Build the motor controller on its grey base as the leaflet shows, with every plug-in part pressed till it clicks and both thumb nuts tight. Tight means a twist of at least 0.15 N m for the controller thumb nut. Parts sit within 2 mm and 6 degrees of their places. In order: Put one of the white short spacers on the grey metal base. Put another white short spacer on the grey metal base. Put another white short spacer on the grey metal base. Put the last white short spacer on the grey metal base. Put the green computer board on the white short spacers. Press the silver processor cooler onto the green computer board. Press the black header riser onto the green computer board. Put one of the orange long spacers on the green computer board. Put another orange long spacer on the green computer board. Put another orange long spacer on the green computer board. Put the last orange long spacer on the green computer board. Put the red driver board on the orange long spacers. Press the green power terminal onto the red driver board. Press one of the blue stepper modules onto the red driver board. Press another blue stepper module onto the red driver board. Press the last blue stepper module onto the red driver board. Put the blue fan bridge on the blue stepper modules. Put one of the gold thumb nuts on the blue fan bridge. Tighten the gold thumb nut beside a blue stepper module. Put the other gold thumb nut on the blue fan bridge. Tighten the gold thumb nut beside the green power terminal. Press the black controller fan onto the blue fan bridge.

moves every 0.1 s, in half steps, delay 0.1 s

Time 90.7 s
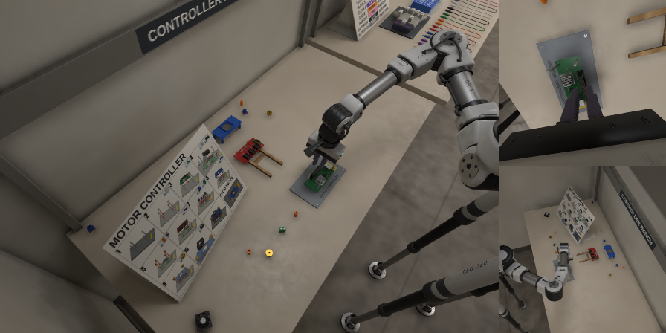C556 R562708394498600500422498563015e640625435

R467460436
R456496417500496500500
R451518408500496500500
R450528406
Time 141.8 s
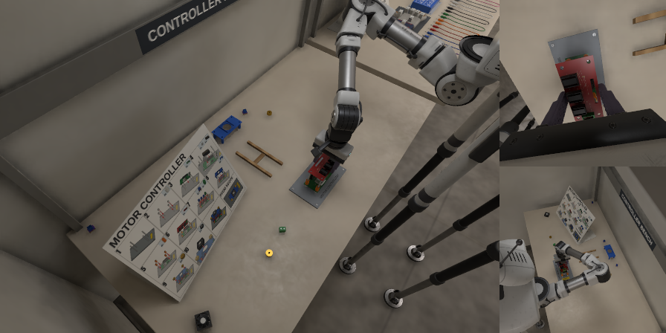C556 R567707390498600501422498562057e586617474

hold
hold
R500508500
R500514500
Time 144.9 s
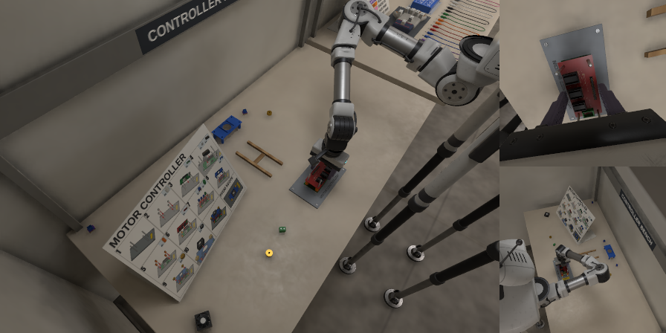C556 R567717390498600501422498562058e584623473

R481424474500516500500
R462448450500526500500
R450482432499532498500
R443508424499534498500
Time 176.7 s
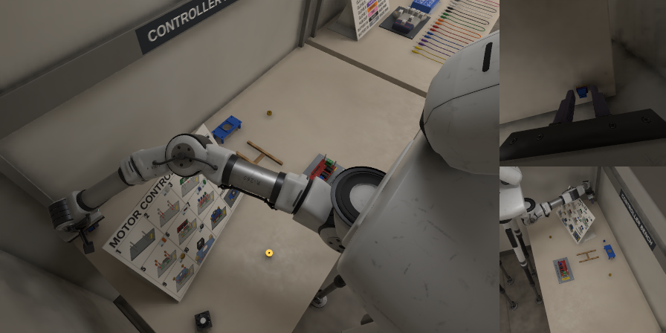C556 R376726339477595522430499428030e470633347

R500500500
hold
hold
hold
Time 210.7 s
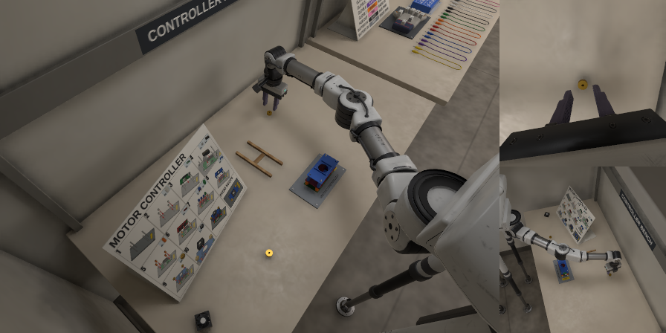C556 R523718473500600500419499558038e575647399

R500550503502500499500
R500554500
R500540500
R500522500
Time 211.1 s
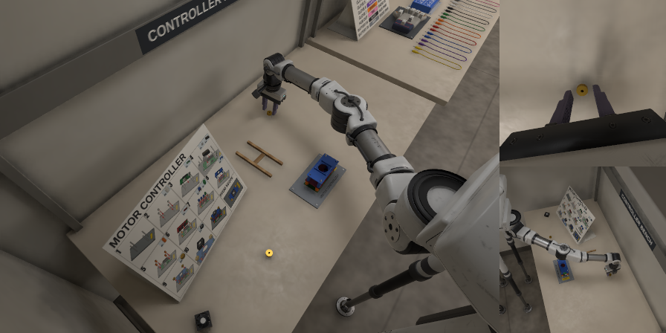C556 R523726473500600501419500558038e572652398

hold
hold
R500500500500500500462
hold
hold
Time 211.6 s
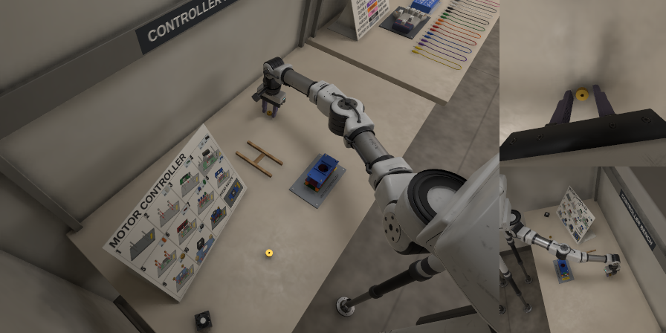C556 R523729473500600501419500558038e571653397

hold
hold
hold
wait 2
R502474496500496500500
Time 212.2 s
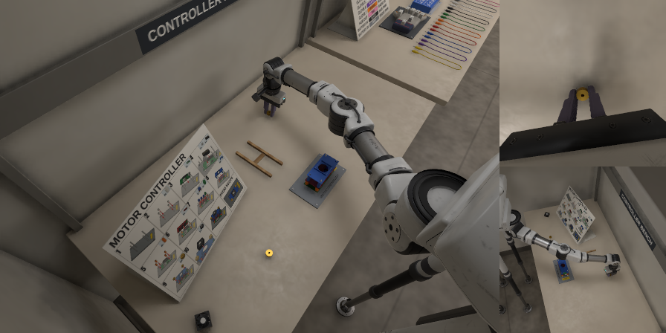C556 R523729473500600501419500558021e571653397

R503448492500490500500
R512438471500480500500
R520444446498472501500
R530454427498466501500
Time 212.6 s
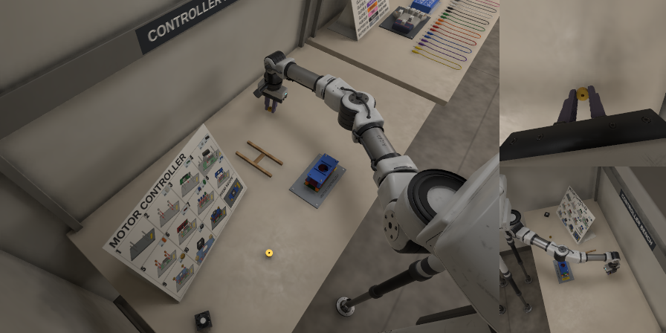C556 R524722472500600502416499554021e580648399

R533464416497464500500
R534474410497462500500
R533478409497462500500
R535480409497462500500e581488478
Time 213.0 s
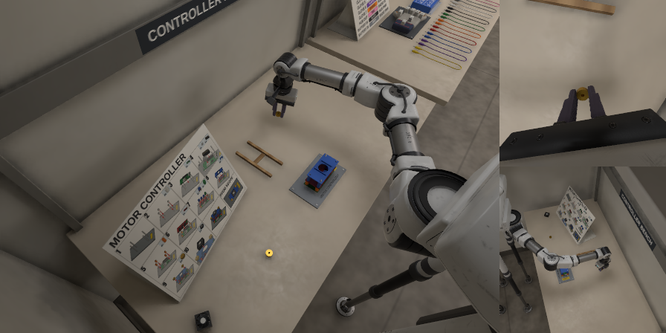C556 R531712454500600502404499527021e604641398

R535480409497462500500e577490476
R534480410499462498500
R534480410499462498500
R535480409497462500500
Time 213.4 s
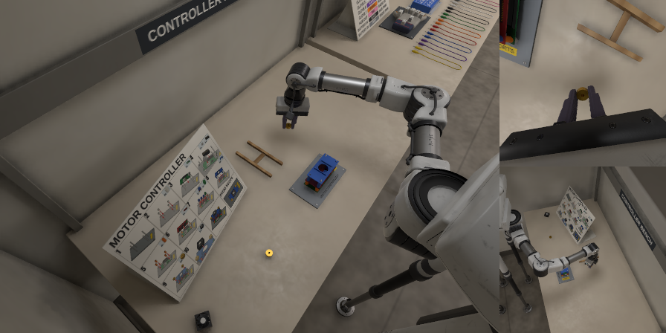C556 R539708437500600501400500502021e621638393

R535478409498462501500
R534478410498464501500
R533480409499464498500
R533480409499462498500
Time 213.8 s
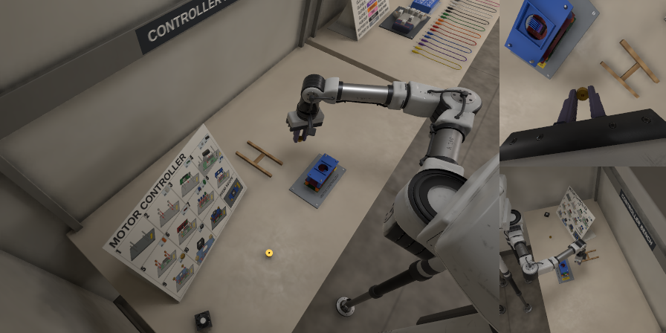C556 R547703417499600502403500474021e634634385

R534478410499462498500e551490461
R535478409497462500500
R534482410497462500500
R532496415499462498500
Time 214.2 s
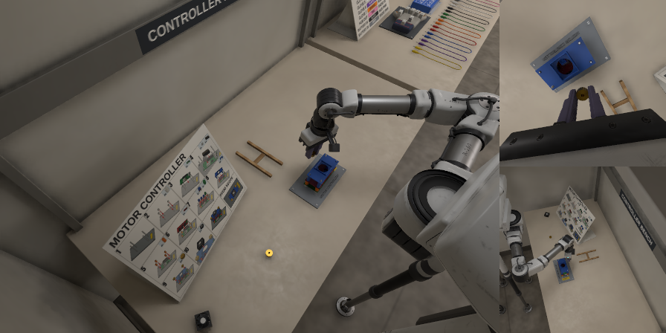C556 R556698395500600501416500445021e645631377

R530516422500462500500
R518534448498470501500
R507542478498480501500
R502532496499490498500
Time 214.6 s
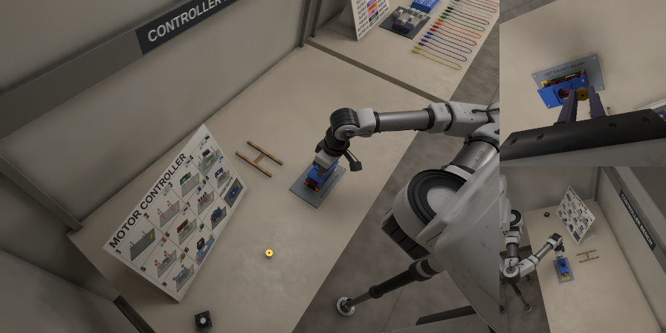C556 R562701379499600501434500425021e653631370

hold
R500500500
hold
hold
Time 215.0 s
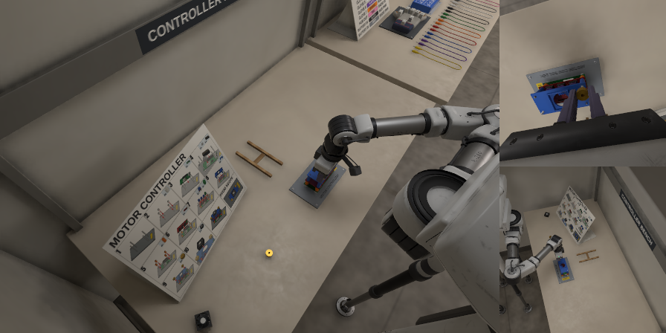C556 R562705379500600501437500422021e652633371

R500508500
R501516502
R501516502
R500512500501498502500
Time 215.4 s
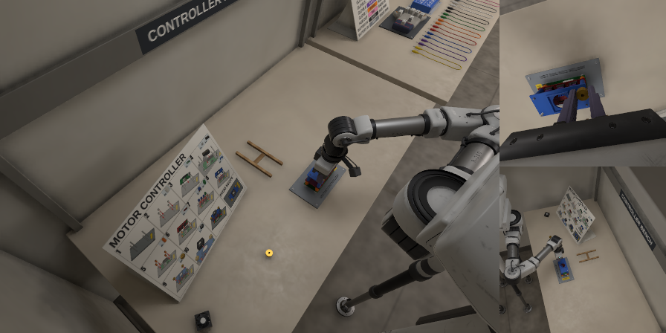C556 R562706379500600500437500422021e652634371

R500508500
R500506500500500500500
R500504500
hold
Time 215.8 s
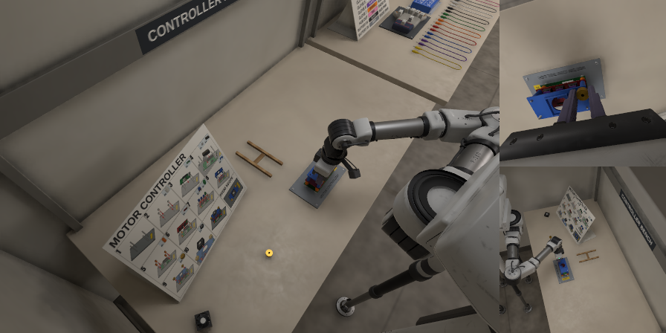C556 R562709379499600501437500422021e652635371

hold
R500504500500546500500e500512500
R500504500500592500500
R500504500500608500500e502524499
R498504501498610501500
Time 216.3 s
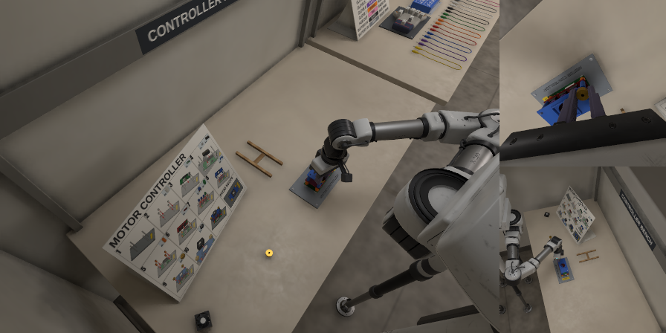C556 R563709379500600501410500455021e653636371

R498504501498612501500
R498504501500612500500e506524498
R498504501500610500500
R498504501500610503500
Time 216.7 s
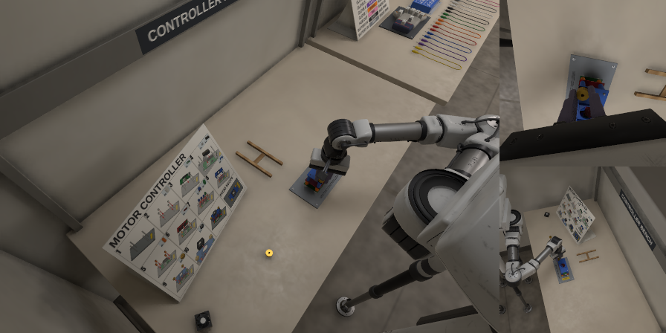C556 R563709379500600501407500536021e653641370

R498504501500610503500e502530493
R498504501500610500500
R498504501501612502500
R498504501501612502500
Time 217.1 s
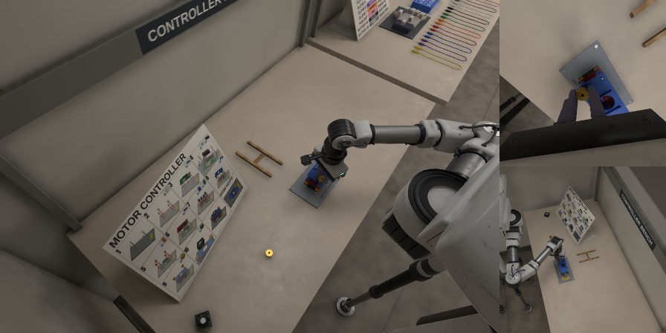C556 R563709379500600501462499593021e653646369

R497502503500610503500e498534494
R497502503500610503500
R497502503501612502500
R497502503500612500500e497532497
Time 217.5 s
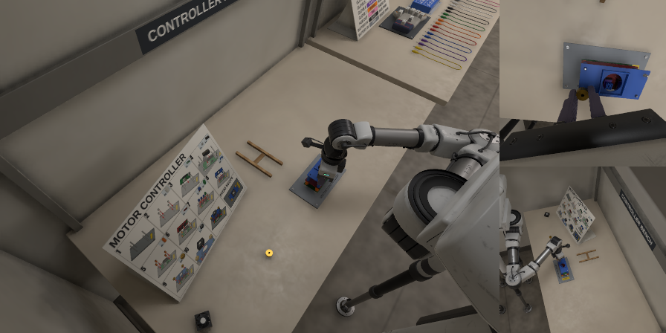C556 R563709378500600501543499590021e653652368

R497502503501610502500
R497502503501610502500
R497502503500610503500
R497502503500610503500e499502498
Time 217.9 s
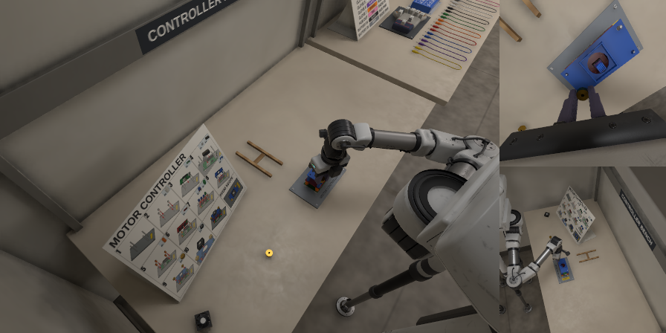C556 R563709378500600501592499540021e653658367

R498502504501612502500
R498502504501612502500
R498502504501610502500e502514496
R500502503501610502500e501488502
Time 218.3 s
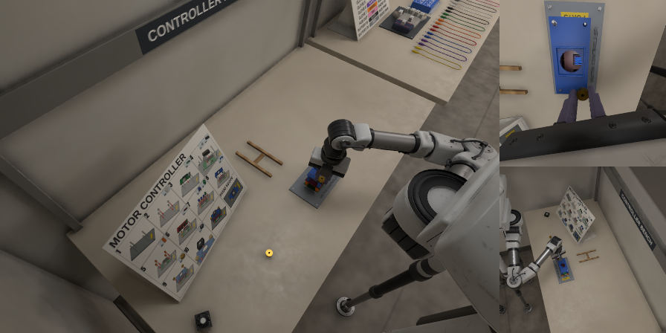C556 R563709378500600501587500450021e652660367

R500502503500612503500
R500502503500604503510
R500502503500566500507
hold
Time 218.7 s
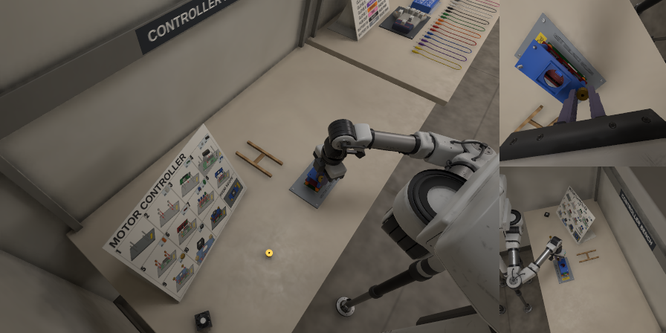C556 R563709378499600501534501406021e653661366

hold
R500500500500494500500
R499500498500454500500
R499500498500412500500
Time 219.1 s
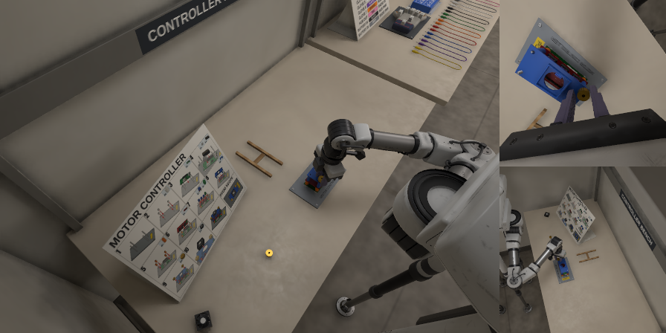C556 R563709379500600501526501403028e652661367

R500500500500394500500
R500500500500390500500
R500500500500390500500
R500500500500390500500e503478503
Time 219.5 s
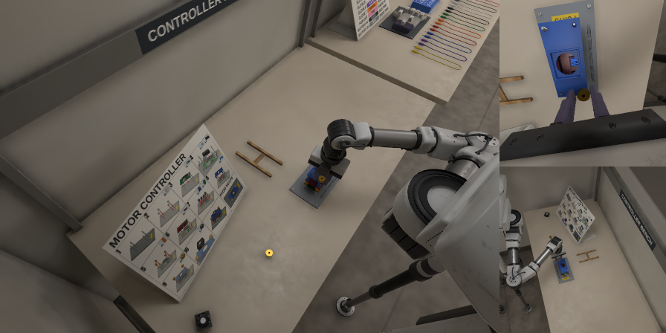C556 R562709379500600501589500455028e653655368

R500500500500390500500
R500500500502390499500
R500500500503388500500
R500500500500388500500e504476502
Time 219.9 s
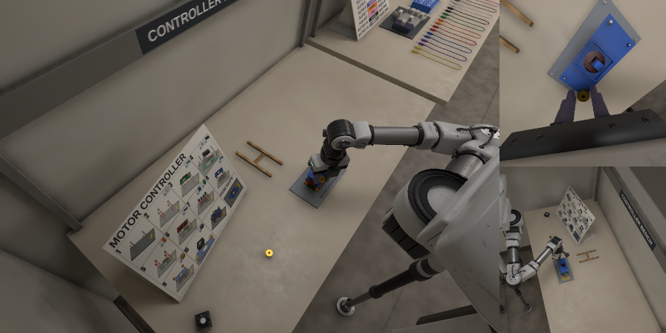C556 R562709379500600501593499536028e653649369

R500500500500390500500
R500500500500390500500
R500500500500390500500e497480503
R500500500500390500500
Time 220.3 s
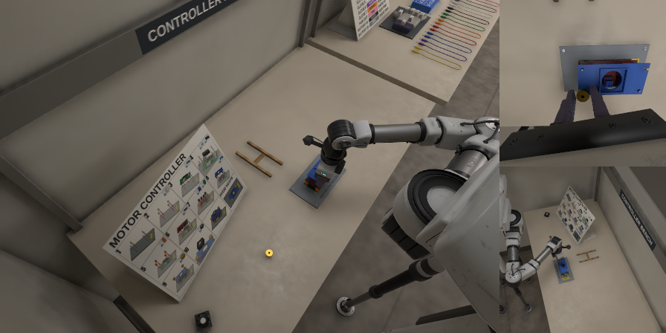C556 R562709379500600501536499593028e653643370

R500500500500390500500
R500500500502390499500
R500500500500390500500e498484501
R500500500500390500500
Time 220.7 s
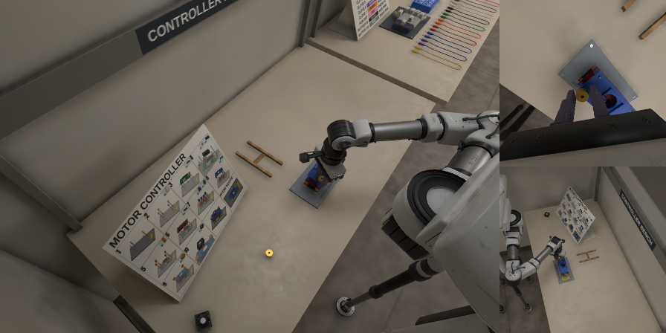C556 R562709379500600501465499594028e653638371

R501500502500390500500
R500500500502390499500e497486503
R500500500502390499500
R500500500500390500500
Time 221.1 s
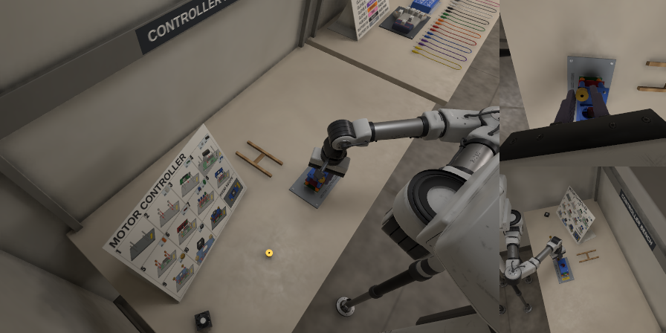C556 R562709379500600501404499527028e652635371

R500500500499390498500
R500500500499390498500e500486503
R500500500500388500500
R500500500502396499500
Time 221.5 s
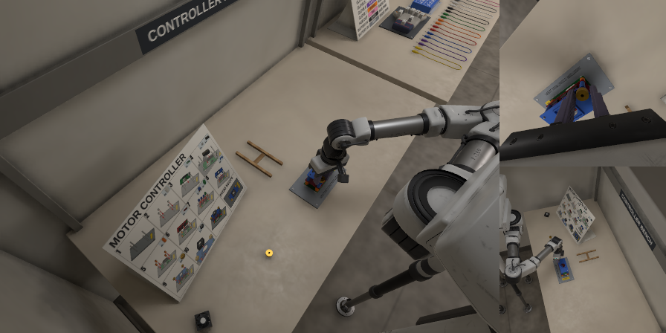C556 R562709379500600500415500447028e651631371

R500500500502436499500
R500500500500478500500
hold
hold
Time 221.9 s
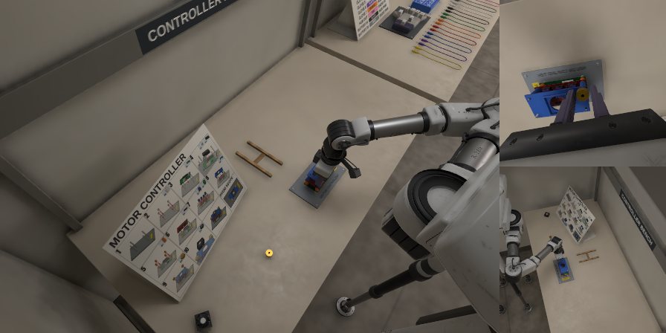C556 R562709379500600501442501418028e651629372

R500500500500500500472
hold
hold
hold
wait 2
